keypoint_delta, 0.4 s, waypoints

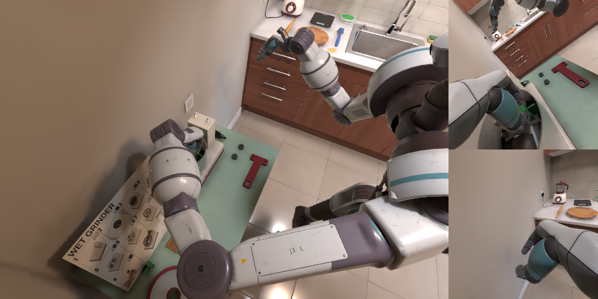R 218 661 1089, -63 77 12, 18 -1 98, 17, tips 21 32 153, 23 84 155, 8 55 93. L -91 818 579, 0 100 0, -48 0 -88, 5, tips 22 -40 153, 24 -75 154, 9 -56 79. Base. Camera 1030, 4 81 59, 100 -4 0

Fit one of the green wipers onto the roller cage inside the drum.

R500500501501500503499500494t500500500i499501500m500500500 L500511500502500504497500496t503483495i502516494m500500500 B500500500
